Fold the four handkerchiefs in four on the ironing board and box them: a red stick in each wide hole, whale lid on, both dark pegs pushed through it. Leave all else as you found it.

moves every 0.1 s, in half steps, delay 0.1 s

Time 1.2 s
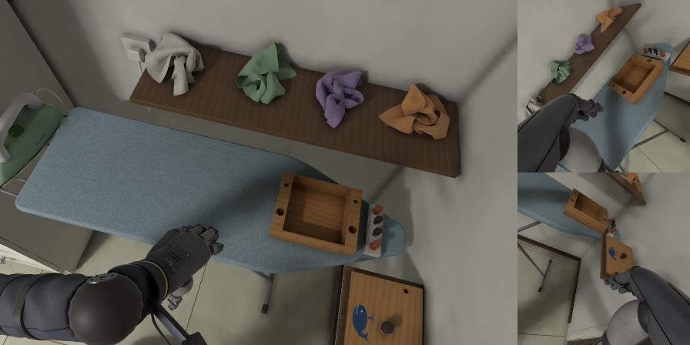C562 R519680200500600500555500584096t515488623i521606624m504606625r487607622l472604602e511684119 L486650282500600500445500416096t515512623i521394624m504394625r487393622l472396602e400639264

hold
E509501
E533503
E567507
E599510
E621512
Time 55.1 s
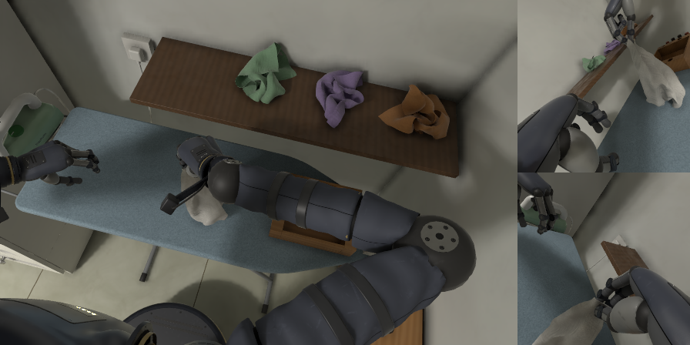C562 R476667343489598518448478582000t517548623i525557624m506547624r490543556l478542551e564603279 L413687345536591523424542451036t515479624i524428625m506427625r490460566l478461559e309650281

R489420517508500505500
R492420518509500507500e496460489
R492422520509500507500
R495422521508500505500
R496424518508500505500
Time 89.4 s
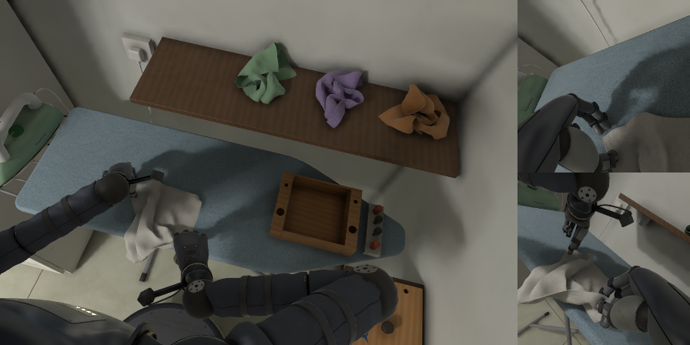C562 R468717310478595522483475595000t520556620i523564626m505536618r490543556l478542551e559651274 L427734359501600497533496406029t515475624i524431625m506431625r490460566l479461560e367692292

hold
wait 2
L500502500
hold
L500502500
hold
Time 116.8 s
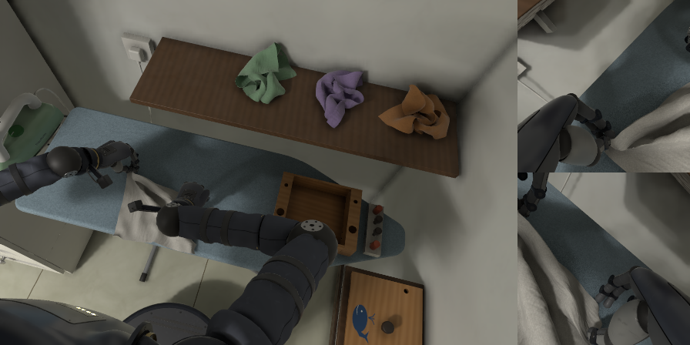C562 R468730345501600503524497597031t515522625i524568626m506568626r490540566l479539559e536658297 L425729371512599502444509418000t513453621i523448625m507446625r490457556l478458551e339673305

R494522496500506500500e486510503
R499524498
R502518499
R502510499
Rt500501500
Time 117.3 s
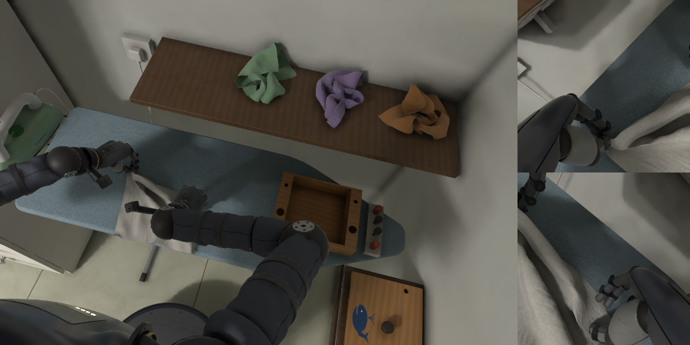C562 R468734344500600503527497596028t515526624i524568626m506568626r490540566l479539559e534659297 L425729371512599502444509418000t513453621i523448625m507446625r490457556l478458551e339673305

hold
hold
hold
R503508501
hold
Rt501501500
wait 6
R503508501499500498500
R503508501497500499500
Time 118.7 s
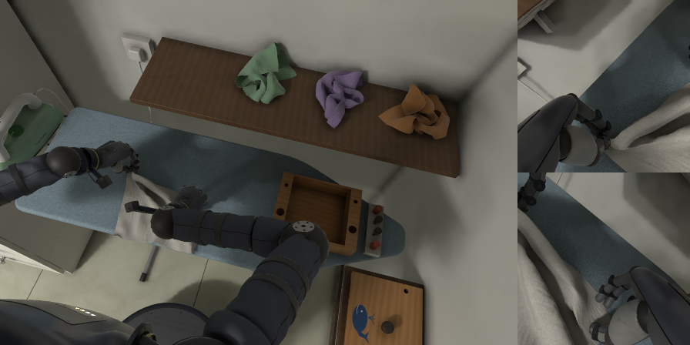C562 R468734344501600502527498596028t515526624i524568626m506568626r490540566l479539559e534659297 L425729371512599502444509418000t513453621i523448625m507446625r490457556l478458551e339673305

R503508501496500501500
R503508501494500502500
R503508501494500500500
R503508501494500500500
R502510499494500500500
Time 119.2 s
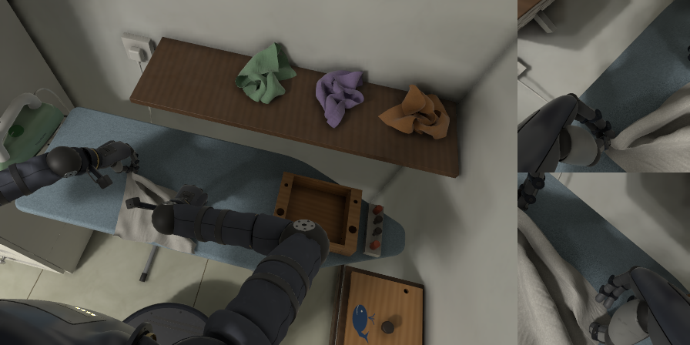C562 R468734344499600498527502596027t515526624i524568625m506567625r490540566l479539559e534659297 L425729371512599502444509418000t513453621i523448625m507446625r490457556l478458551e339673305

hold
hold
R501508497m500502500
Rt500499500
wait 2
Rt500505500i500496500m500496500
hold
Rm500496500
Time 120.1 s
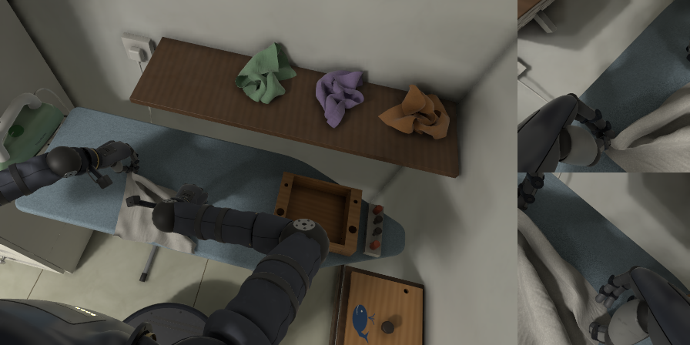C562 R468734345499600497527503596024t515528624i524566625m506566625r490540566l479539559e534659297 L425729371512599502444509418000t513453621i523448625m507446625r490457556l478458551e339673305

Rt500504500i499500500m500496500
Rt500504500m500496500
Rm500496500
R502510495t499504500m500495500
Rt499504500m500496500
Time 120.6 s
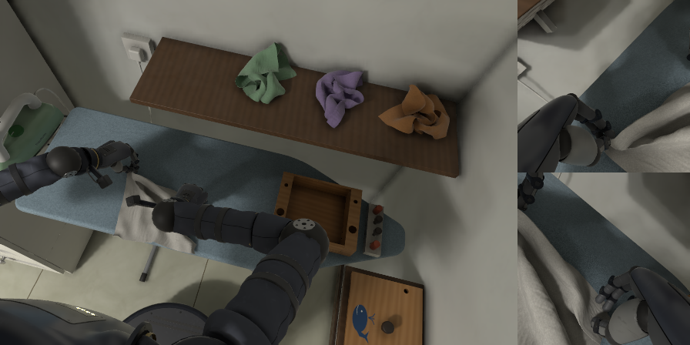C562 R468734345499600497527503596015t516534624i523566625m506560625r490540566l479539559e534659297 L425729371512599502444509418000t513453621i523448625m507446625r490457556l478458551e339673305

Rt500504500i501500500m500495500
Rt500504500m500495500
R502508495t500504500m500495500
Rt500504500i500501500m500495500
Rt500504500m500494500
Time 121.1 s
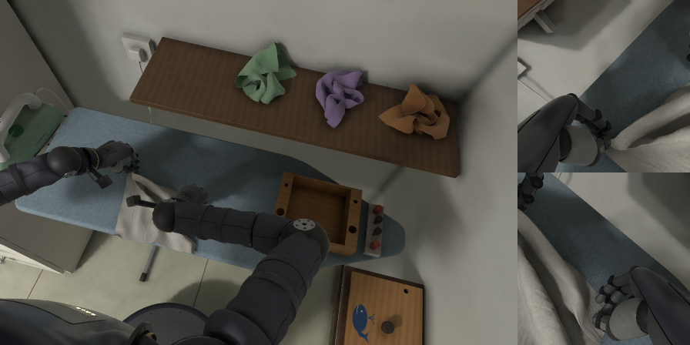C562 R468734345499600497527503596006t515539624i524566625m507554625r490540566l479539559e534659297 L425729371512599502444509418000t513453621i523448625m507446625r490457556l478458551e339673305

R500510496t500505500m500499500
Rt500505500m500501500
R500508494i500502501
Rt500507498i500499500m499497499
Rt502521489i499490497m499488494r500500498l500501498
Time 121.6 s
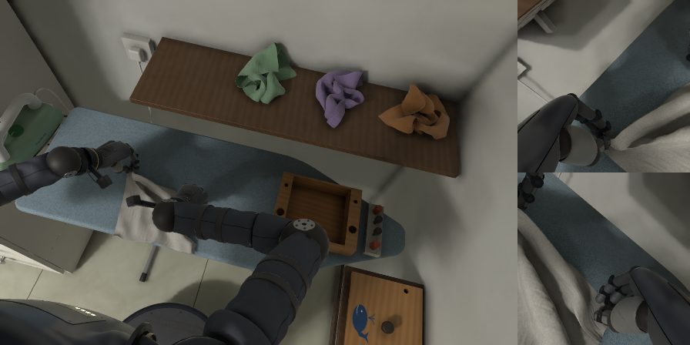C562 R468734344499600497527503596001t515544625i524567625m507554625r490540566l479539559e534659297 L425729371512599502444509418000t513453621i523448625m507446625r490457556l478458551e339673305

Rt505534479i498482494m498481489r500500497l501500497
Rt505537474i497481493m497478487r500500497l501500497
R500506496t503531478m497482489r500500497l501501497
R500500500500500500500t504527481m499491495r500500497l501501498
Ri498484494r500500497l500500498
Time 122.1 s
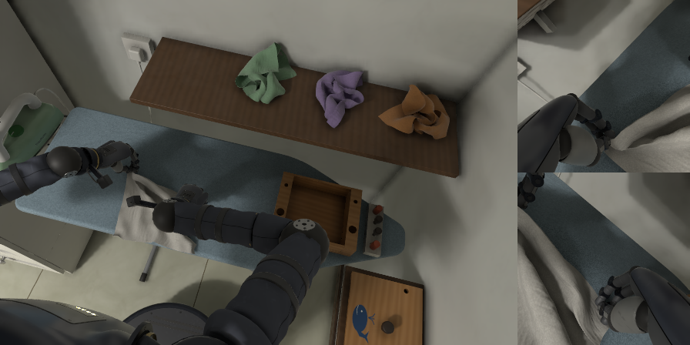C562 R468735344499600497527503596000t517556619i523562624m505540619r490540562l479540555e534659297 L425729371512599502444509418000t513453621i523448625m507446625r490457556l478458551e339673305

Rr500500497l500500498
Rm499492494l500500498
Rt504527481r500501497l500501498
R500498500l500501498
R500486500502498499500m499492495
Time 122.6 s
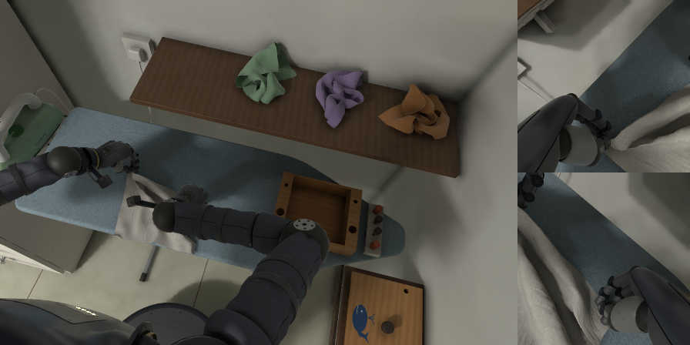C562 R468734344499600496527504596000t517557619i523562624m505540619r490541558l479540552e534659297 L425729371512599502444509418000t513453621i523448625m507446625r490457556l478458551e339673305

R500474500504494499500i498483494r500501499l500501499
R501468497504492500500
R501468497504494500500r499501499
R502480499t504526482m499491494r499501499
Rt503522484i496485494m499493495r500501498l500501499
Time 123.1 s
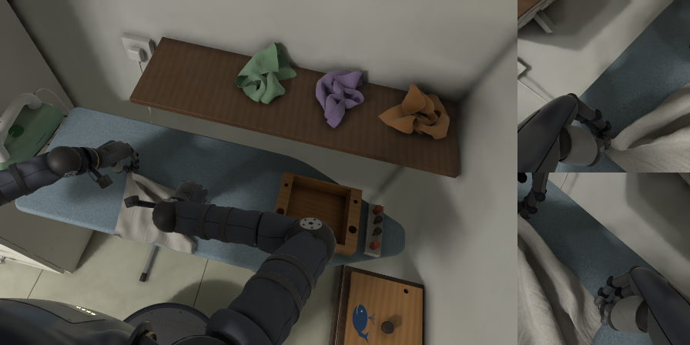C562 R468727344500600500523500597000t517558619i525561624m505540619r490542557l478541551e537656297 L425729371512599502444509418000t513453621i523448625m507446625r490457556l478458551e339673305

R497500499500498500500t502514491i497490497m499497498r500501498l500501498
Rt501506495i498494498m499501500r500501498
R501498497t500502497i499496499m499504501
R505490492504496499500t499493501i500499500m500511503r500499501l500499501
R511480483508490499500t499475506i501507502m500522506r500498504l501498505
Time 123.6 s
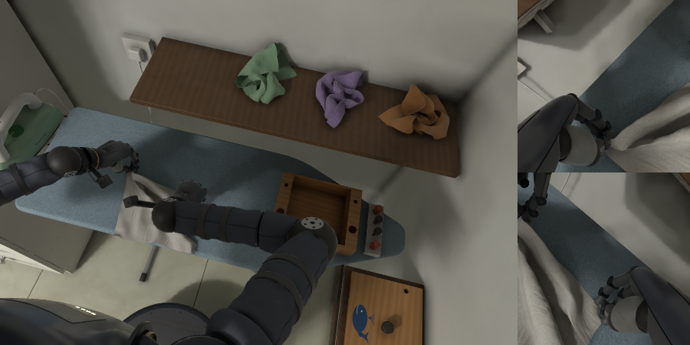C562 R468727344500600500521500598000t516558618i524562624m504541619r490543554l478542549e538655297 L425729371512599502444509418000t513453621i523448625m507446625r490457556l478458551e339673305

R515472473511484500500t499466506i501512502m499526505r500498508l501497507e537478484
R517466466513478500500t497467505i500511501l501498508
R519468459515476499500t499480501i499506500m501515501
R519474453516476498500t500492500r500500502l500500504
R518484451517474500500m502504500r500500502
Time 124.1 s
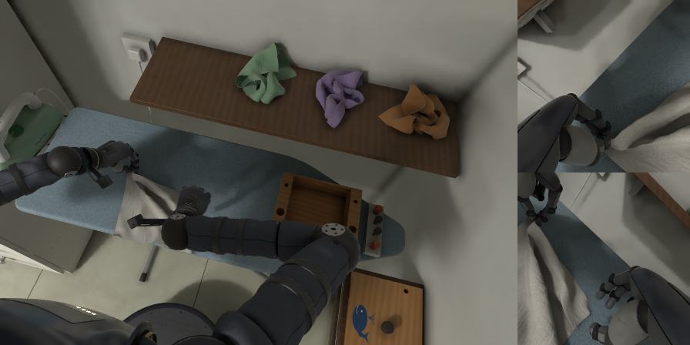C562 R472719336500599512503488599036t514521624i524574626m504571624r490541562l479539558e550650289 L425729371512599502444508418000t513453621i523448625m507446625r490457556l478458551e339674305

R518494451518474502500i500499499m501501500r500500502e545490449
R518500446518476504500r500500502e543492443
R518502444519476506500t500501501m501499501r500500502e541494438
R515504443519476506500
R514506441519476506500
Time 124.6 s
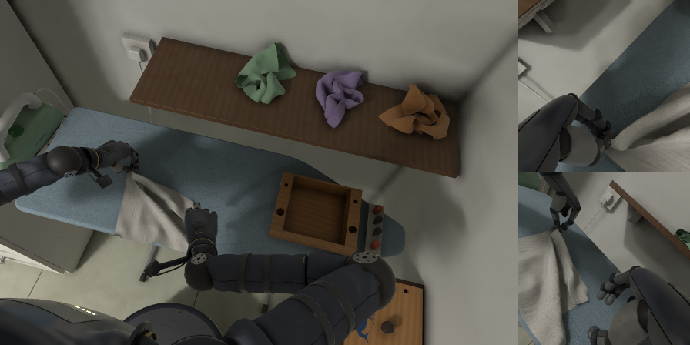C562 R477717322493595529481470593038t515520624i524573625m506573625r490541566l478539560e561648273 L425729371512599502444509418000t513453621i523448625m507446625r490457556l478458551e339673305

R514506439519476506500
R512506440517476506500
R509508445517478504500
R508508454515482505500e515498443
R506508464510488505500e509500456
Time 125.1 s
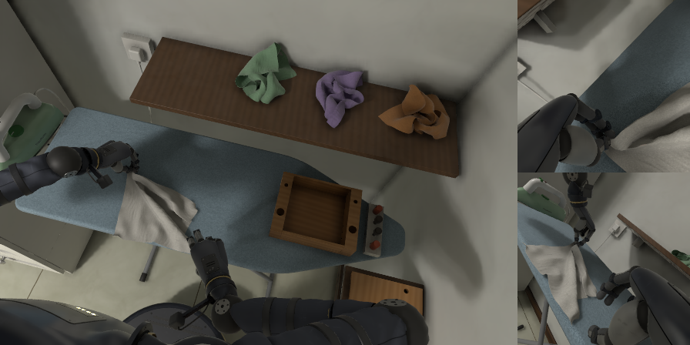C562 R480719306481589542464454581037t515521625i524573625m507572625r490541566l478539560e568647255 L425729371512599502444509418000t513453621i523448625m507446625r490457556l478458551e339674305

R504506475507490502500
R502502489504494500500
hold
R500500500
hold
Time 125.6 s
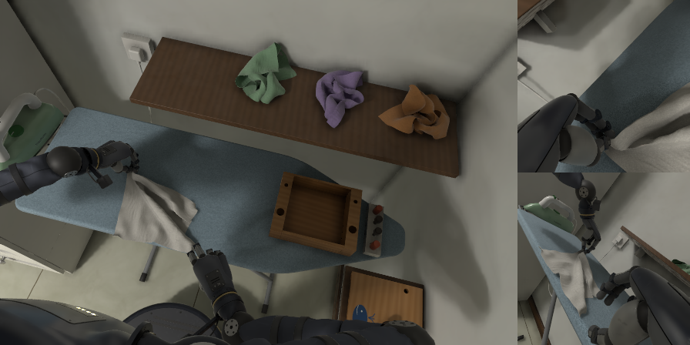C562 R480720302477587544460450577037t515521625i524573625m507572625r490541566l478539560e569647252 L425729371512599502444508418000t513453621i523448625m507446625r490457556l478458551e339673305

R498500501t500504500i500497500m500497500
R495500504497504499500t501507499i499498500m500497499l501500499
R492500507496508500500t502520495i499491498m499490497r500500498l501500498
R491500510493510498500t500505499i500499500m500498499r500499500l501500500
R491502510493510498500t501513496i499493499m500493498r500500498l500500499
R493502509495510498500t499490502i500502501m500504502r500500501l500500501
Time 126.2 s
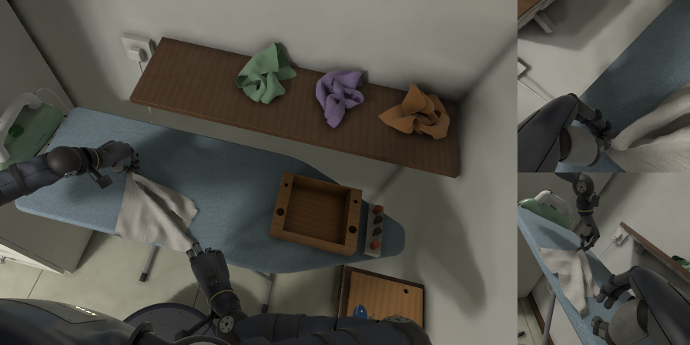C562 R479720304480588542464453581018t516534622i523567624m506566624r490540565l479539559e567649255 L425729371512599502444509418000t513453621i523448625m507446625r490457556l478458551e339673305

R492502507495510498500
R492502507493510498500
R492502507493508498500
R493504509495508498500
R493506509495510498500
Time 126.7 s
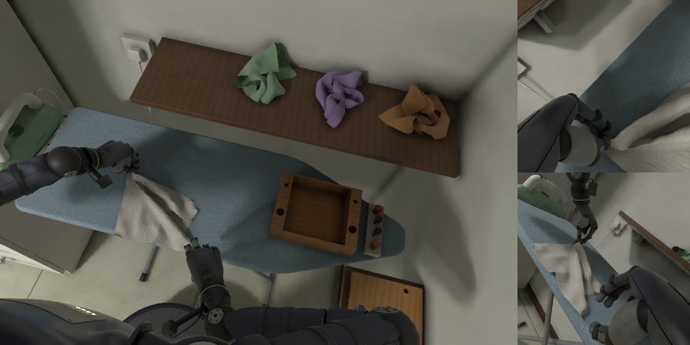C562 R477721306485591539470459586029t515525624i523568625m506569625r490540566l479539560e564653259 L425729371512599502444509418000t513453621i523448625m507446625r490457556l478458551e339673305

R492506507495510498500
R494504507495508498500
R493504509496508500500
R493506509496508500500
R494506507495508498500
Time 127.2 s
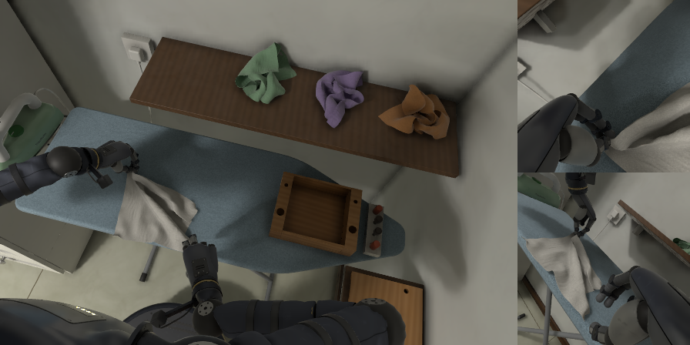C562 R475723308489593535477463590029t515525624i523568625m506569625r490540566l479539560e561657262 L425729371512599502444509418000t513453621i523448625m507446625r490457556l478458551e339673305

R494506507495508498500
R494508507496508500500
R494508507496508500500
R494506507495508498500
R495506508495508498500e486508520
